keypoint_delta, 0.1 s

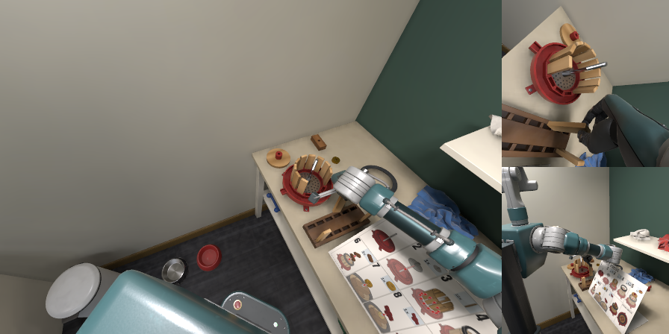R 324 597 326, 48 87 -12, -5 17 98, 0, tips 15 38 123, 16 58 125, 7 44 68, -10 40 59, -21 40 54. Base. Camera 763, 0 80 60, 100 0 0

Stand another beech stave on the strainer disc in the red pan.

R456499527496503503500500503t501511496i502488496m500500498r500501498l500501499
